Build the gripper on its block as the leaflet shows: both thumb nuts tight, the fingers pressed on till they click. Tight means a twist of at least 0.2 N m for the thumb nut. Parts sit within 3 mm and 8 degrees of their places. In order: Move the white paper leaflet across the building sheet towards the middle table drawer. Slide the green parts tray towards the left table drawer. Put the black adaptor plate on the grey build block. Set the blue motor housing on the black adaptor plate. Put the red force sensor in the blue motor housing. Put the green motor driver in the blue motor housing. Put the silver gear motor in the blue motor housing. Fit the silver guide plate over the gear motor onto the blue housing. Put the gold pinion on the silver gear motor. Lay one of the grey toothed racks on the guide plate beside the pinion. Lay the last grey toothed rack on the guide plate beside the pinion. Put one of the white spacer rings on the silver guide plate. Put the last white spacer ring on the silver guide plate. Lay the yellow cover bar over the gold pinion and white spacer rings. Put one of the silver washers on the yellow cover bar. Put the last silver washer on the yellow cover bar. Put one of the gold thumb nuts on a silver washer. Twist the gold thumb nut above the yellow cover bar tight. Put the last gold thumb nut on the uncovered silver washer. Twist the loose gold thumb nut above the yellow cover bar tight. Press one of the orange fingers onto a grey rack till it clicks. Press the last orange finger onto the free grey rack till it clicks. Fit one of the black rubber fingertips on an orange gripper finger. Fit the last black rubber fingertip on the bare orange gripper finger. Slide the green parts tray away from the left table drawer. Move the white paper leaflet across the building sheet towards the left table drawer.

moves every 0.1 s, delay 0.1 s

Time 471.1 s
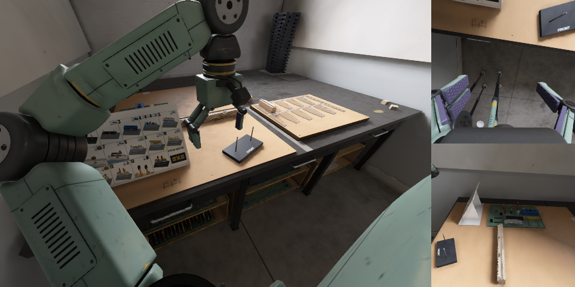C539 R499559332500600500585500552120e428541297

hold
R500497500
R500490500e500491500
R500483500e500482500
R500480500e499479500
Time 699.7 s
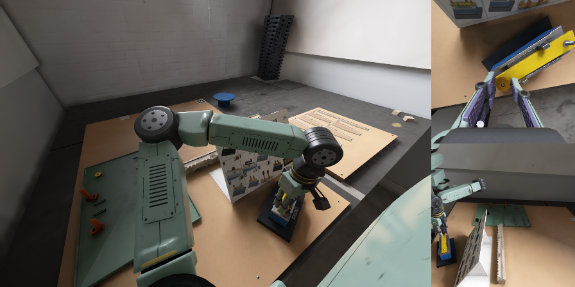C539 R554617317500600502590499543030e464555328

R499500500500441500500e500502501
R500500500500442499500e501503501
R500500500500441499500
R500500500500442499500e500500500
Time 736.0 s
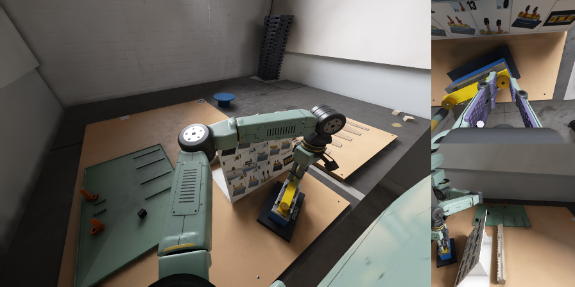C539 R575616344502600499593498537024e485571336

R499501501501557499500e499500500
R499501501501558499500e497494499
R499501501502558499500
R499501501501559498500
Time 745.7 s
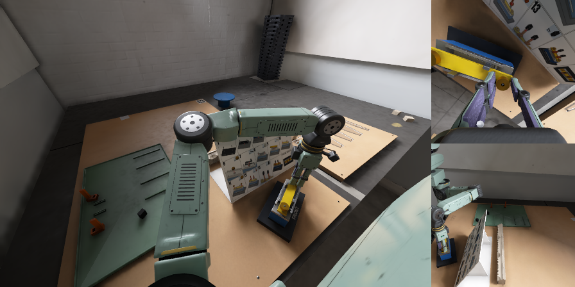C539 R574617344502600499517500599030e484559333

R500500500499442500500
R500500500499443500500e498495498
R500499500499442501500e499509503
R499500500499442501500
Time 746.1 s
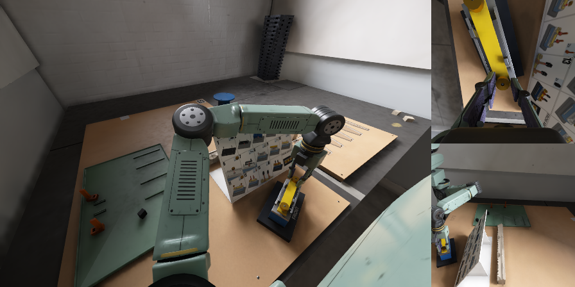C539 R574617344502600499433502575030e484554332

R500501500499442500500e500499500
R500500500499442501500e499503501
R500500500499441501500
R500500500499441501500e500501500
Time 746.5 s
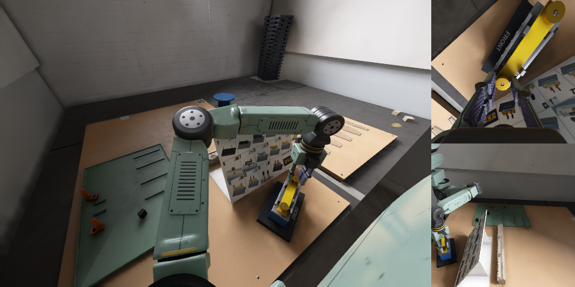C539 R574617344502600499400501495030e484556332

R500499499499441500500e499503501
R500500500499441500500
R500500500499441501500
R501500499499456501483
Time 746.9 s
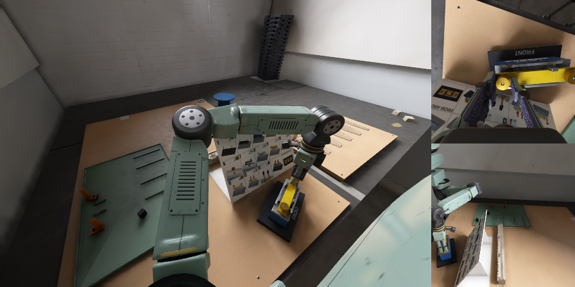C539 R574617344502600499442500419030e483554331

R500500500500478500500
hold
hold
hold
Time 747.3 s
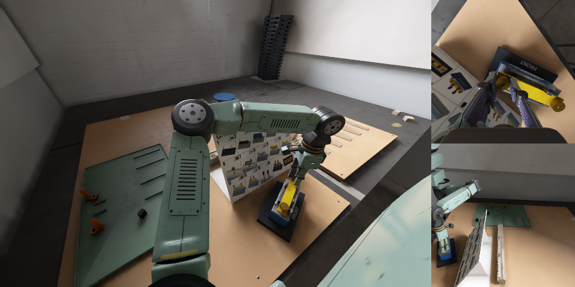C539 R574617344502600499479500402025e484551330

hold
hold
hold
R500500501500514500500
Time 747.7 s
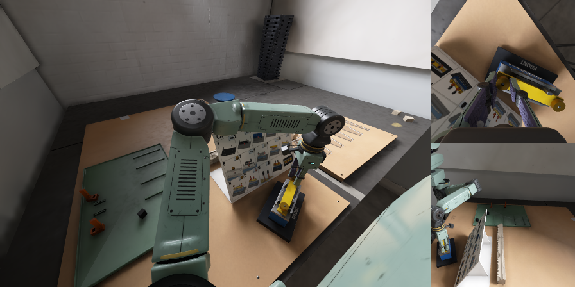C539 R574617344502600499479499402024e484551330

R499500501500537500500
R499500501501552500500
R499500501501558499500e499518506
R499500501501560499500
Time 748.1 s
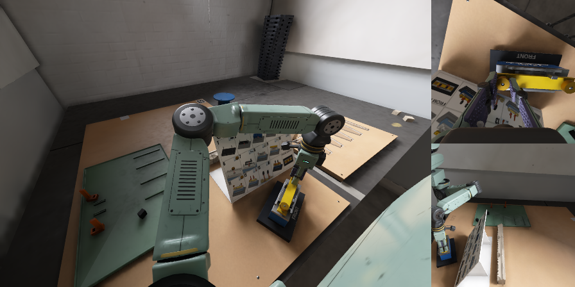C539 R574617344501600498437500423024e484554331

R500500501502559499500
R500500501502559498500
R500500501501559498500
R500500501501560499500
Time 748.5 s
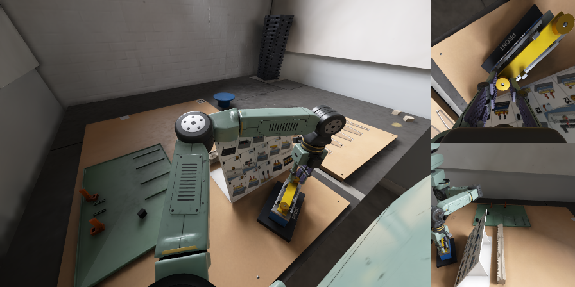C539 R574616344501600499400501501024e484561334

R500500501501557499500
R500500500501559498500
R500499500501559498500
R500499500501558499500e501513503
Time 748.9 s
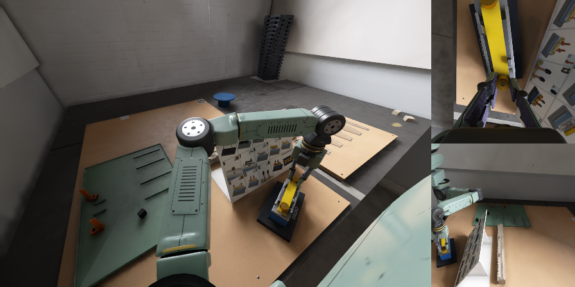C539 R574616344501600499439501579024e484565335

R500499500501557500500
R500499500501558499500
R500499500501560499500
R500499500501558499500
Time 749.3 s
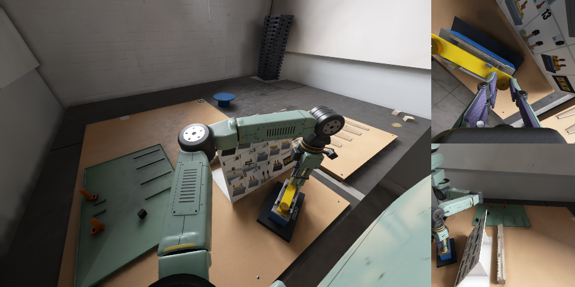C539 R574617344502600499523501597024e484571336

R500499500502558499500
R499499500502558499500e497496499
R499499500501559499500
R499499500501558499500
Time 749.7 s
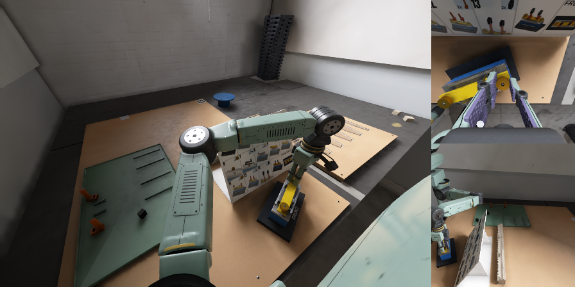C539 R574617344501600499590499543024e485571336

R499499500501558499500
R499499500501559499500
R499499500501558498500e497493499
R499499500501558498500
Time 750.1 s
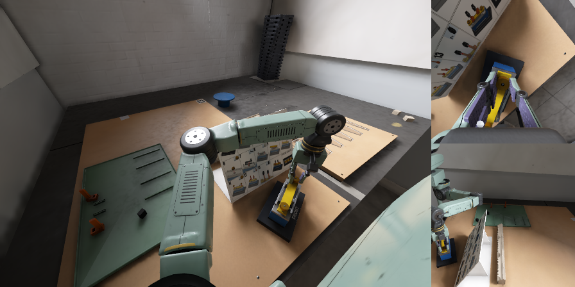C539 R574617344501600499590499457024e486573336

R499499500501558499500e499500500
R499499500501544499500
R499499500501521500500
R499499501500506500500
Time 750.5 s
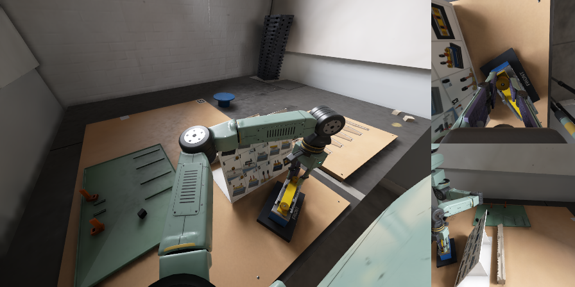C539 R574617344502600499531498405024e485572336

hold
hold
R499499501500499500515
R499499500500499500506
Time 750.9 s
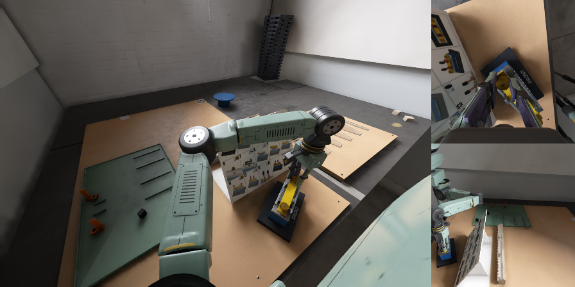C539 R574617344502600499525498403024e485573336

hold
hold
R500501500500487500500
R500501500499463501500
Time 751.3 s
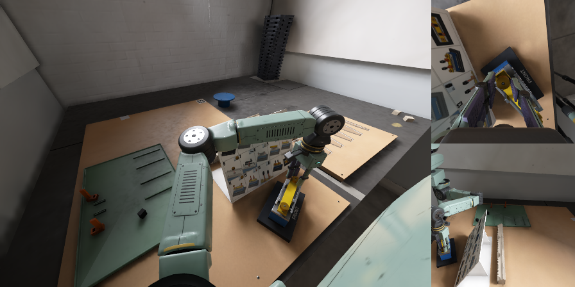C539 R574616344502600499529498404030e485572336

R500500500499447501500
R501500500499442501500
R500500500499441500500
R500500500499442500500
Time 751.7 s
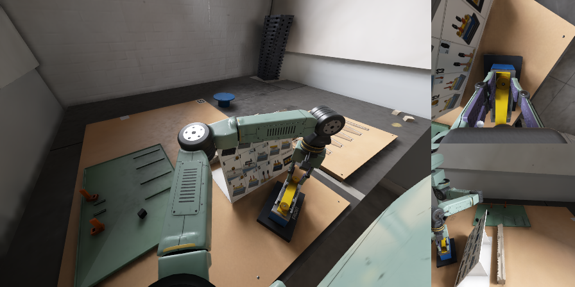C539 R574617344501600499588498453030e485569336

R500500501499442501500
R500500501499441501500
R500500500499442500500
R500500500499441500500
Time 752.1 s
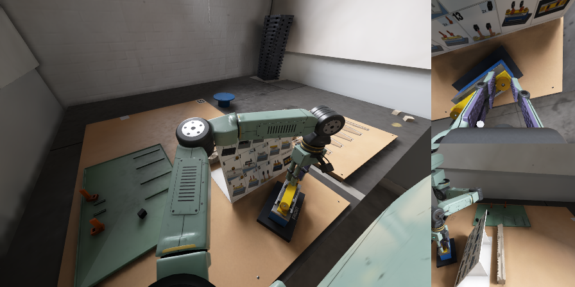C539 R574617344501600499592499538030e484565335

R500500500499441501500
R500500500499442501500
R500500500499442500500
R499500500499441500500
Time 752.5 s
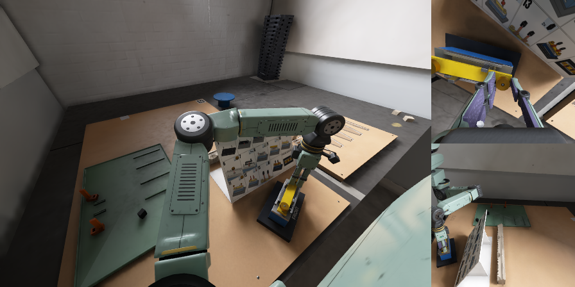C539 R574617344501600499528500596030e484560333

R499499500499441501500
R500499500499441501500e500497499
R501500500499441500500e500502501
R500501500499441500500e500500500
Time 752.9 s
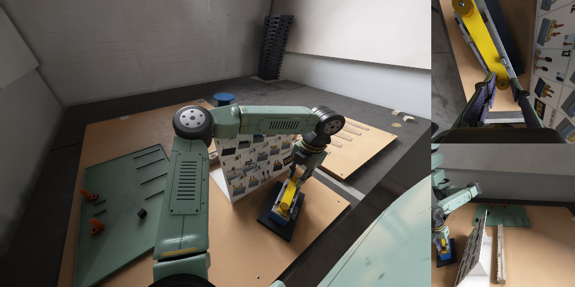C539 R574617344502600499442502582030e484555332

R499500500499441501500e500501500
R500499500499441501500
R500500500499441501500e500502501
R500500500499442501500e500503501
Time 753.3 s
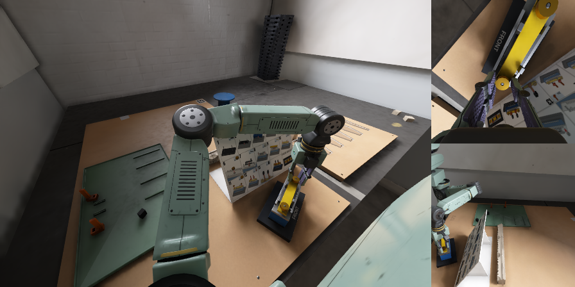C539 R574616344501600499400502506030e484555332

R500501500499442500500e500498499
R500499500499441501500e500500500
R500499499499441501500e500499500
R501501500499441501500
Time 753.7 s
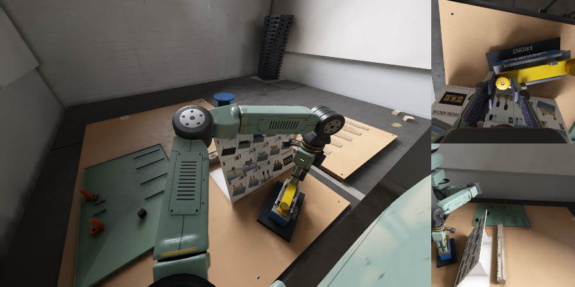C539 R574617344501600499432500426030e484555332

R500500500499455500483
R500500500500479500500
R500500500
hold
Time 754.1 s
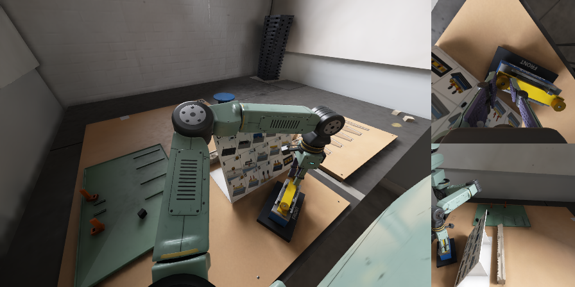C539 R574617344502600499479500402025e484552331

hold
hold
hold
hold
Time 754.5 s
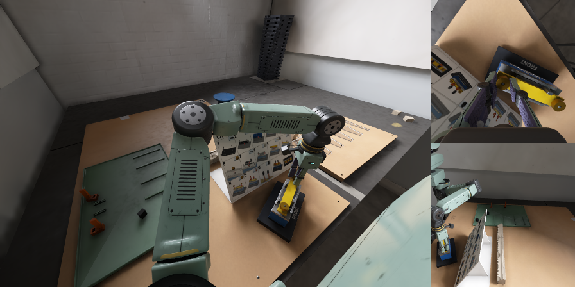C539 R574617344501600499479500402024e484552331

R500500500500513500500
R500500500500537499500
R500500500501553499500
R500500500501558499500
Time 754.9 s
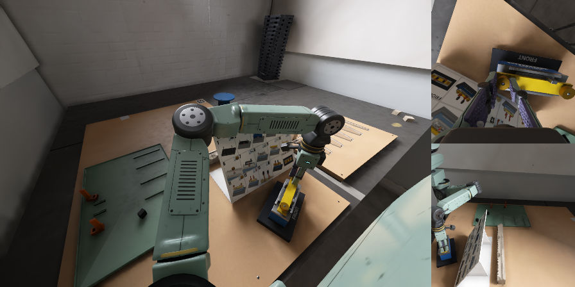C539 R574617344502600499445500417024e484554331

R500500500501558499500
R500500500501558499500e499516505
R500500500501559499500
R499500500501559498500
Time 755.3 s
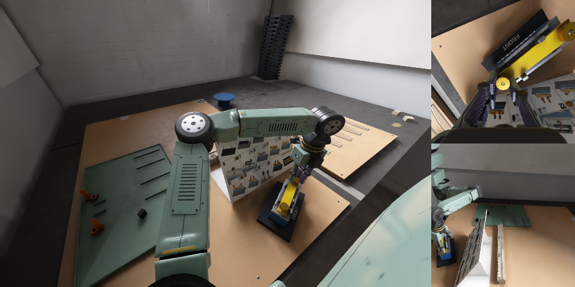C539 R574617344501600498401501490024e484560333

R499500500501559498500
R499500500501558499500
R499500500501559499500
R499500500501558499500
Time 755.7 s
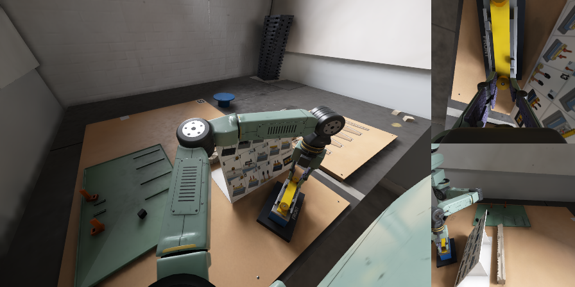C539 R574617344501600499430502571024e484565335

R499500500501558499500e499512502
R499500500501558499500
R499500500501559500500
R499500501501558500500
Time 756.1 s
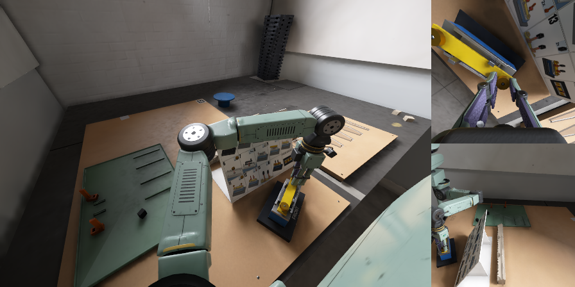C539 R575617344502600499512501599024e484570336

R499500501501558499500
R499500501502558499500
R499500501502559499500e499498500
R499500501502558499500e498494499
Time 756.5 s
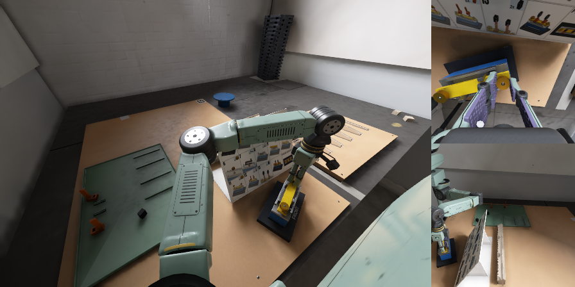C539 R575617344501600498585500553024e485573336

R499500501502558499500
R499500501501558498500
R499500501501559498500
R500499501501558498500e499498500
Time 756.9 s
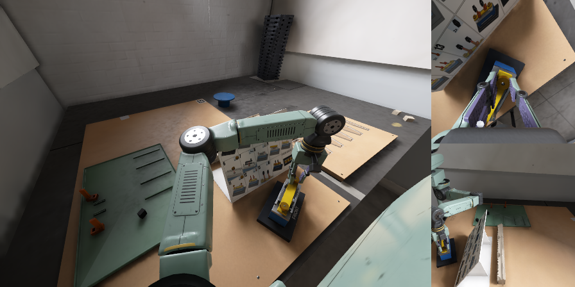C539 R574617344501600498594498467024e485572336

R500499501501557499500e498493499
R500499501501559498500
R500499501501546498500
R500499500501521499500
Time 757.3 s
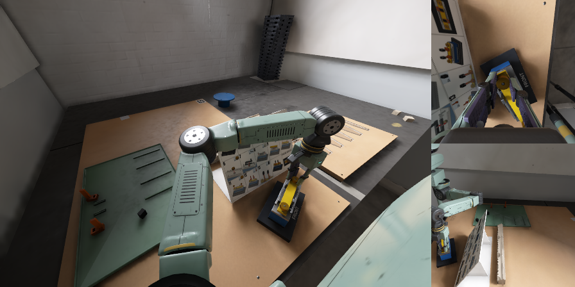C539 R574617344501600498536498407024e485572336

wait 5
R501498500
hold
hold
R501498500500500500514
R501498500500500500506
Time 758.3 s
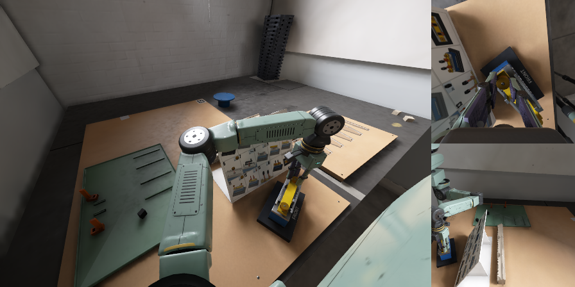C539 R574617344501600499526498404024e485573336

hold
hold
R500501500500487500500
R500501500500463500500
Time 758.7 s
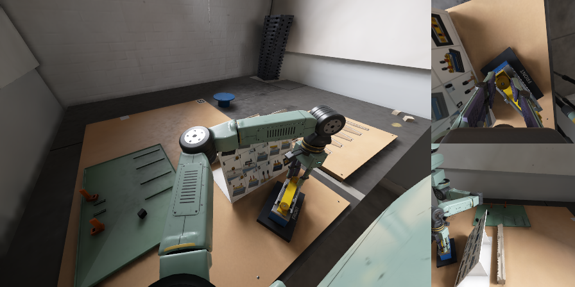C539 R575616344501600499529498404030e485573336

R500500500499448500500
R499500500499443501500
R500501500499443501500
R500500500499443500500
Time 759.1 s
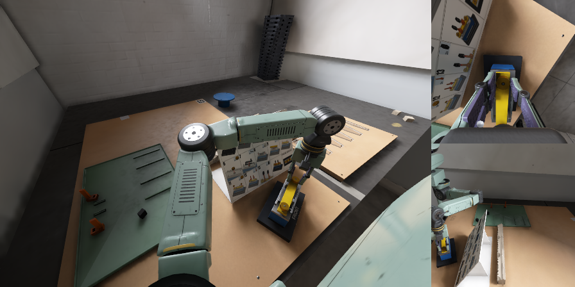C539 R574617344501600499588498452030e485570336

R500500500499443500500
R500500500499442501500
R500500500499443501500
R500500500499444500500
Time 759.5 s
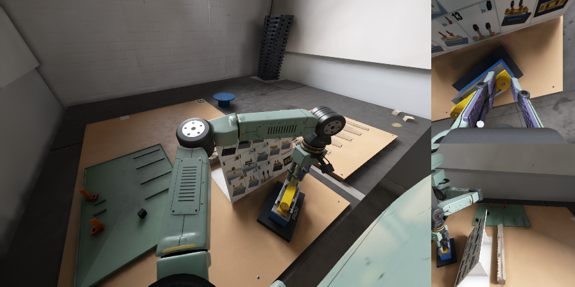C539 R574617344501600499593499536030e484565335

R500500500499442500500
R500500501499442500500
R500500500499443500500
R499499500499443501500
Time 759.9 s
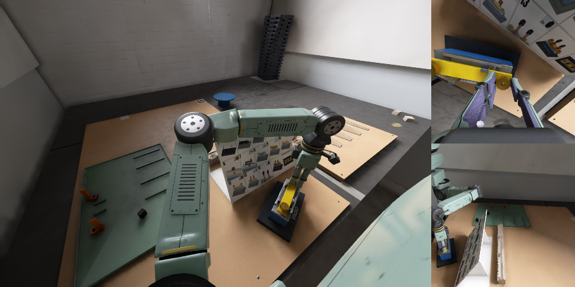C539 R574617344502600499532500595030e484560334

R499500500499442501500
R500500500499443500500e500491497
R500500500499442500500e499500500
R500500500499442500500
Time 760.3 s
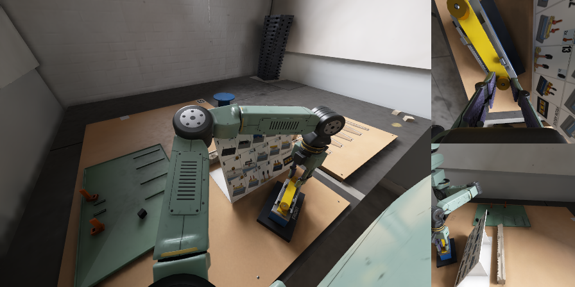C539 R574617344502600499448502585030e484555332

R500500500499443501500e500502501
R500499500499442501500e500502501
R500500500499444500500e500498499
R500500500499443501500e500502500
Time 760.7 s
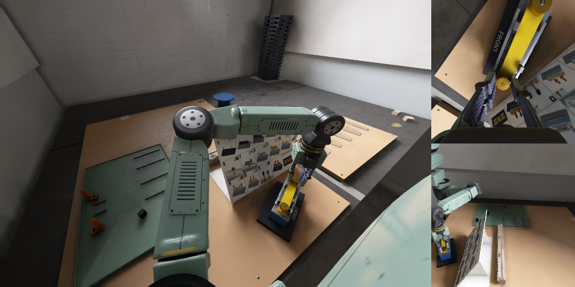C539 R574617344502600499401502514030e484556332

R500500500499443501500
R500500500499443501500e500502501
R500499499499442500500e499502501
R500501500499444500500
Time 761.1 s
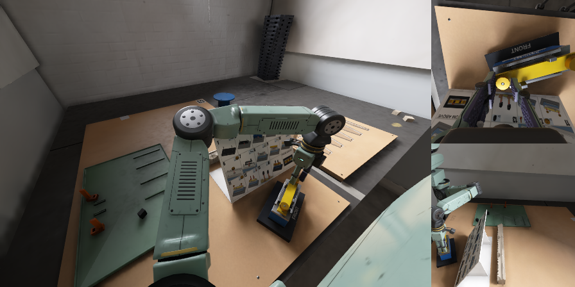C539 R574617344502600499426500433030e484556332

R500500500499456501483
R500499500499479501500
R500500500500494500500
hold
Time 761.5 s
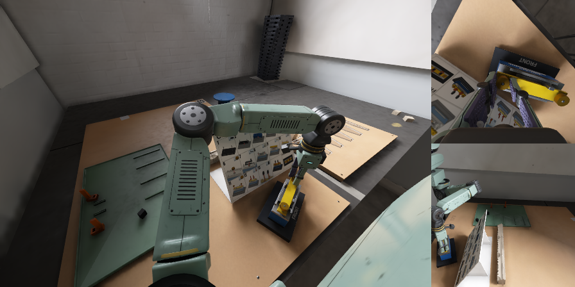C539 R574617344501600499468499405025e484553331

hold
hold
hold
hold
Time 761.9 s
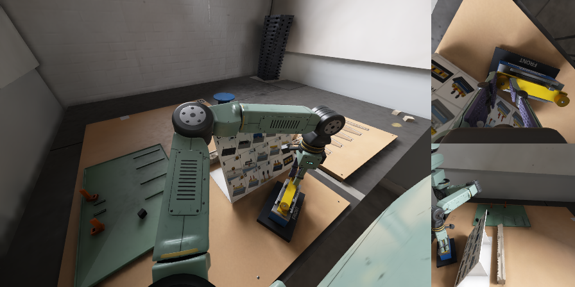C539 R574617344502600499468499405024e484553331

R500500500500513500500
R500500500501536500500
R500500500501552499500
R500500500501556499500e499518506
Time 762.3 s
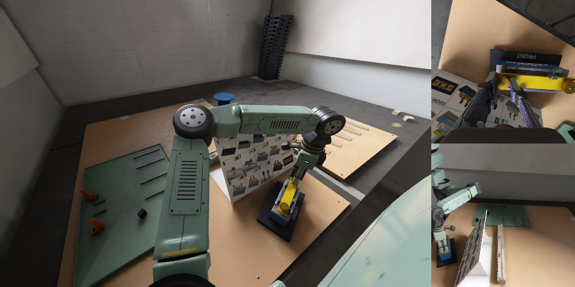C539 R574617344501600499437500423024e484554331

R500500500501556499500
R500500500501557499500
R500500500501555498500
R500500500501557498500
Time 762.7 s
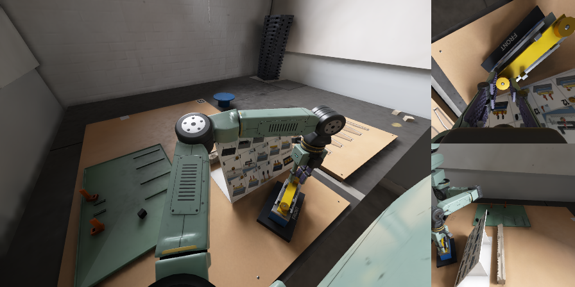C539 R574617344501600499400501497024e484561334

R500500500501556499500
R500500500501557499500
R500500500500557499500
R500500500500557499500
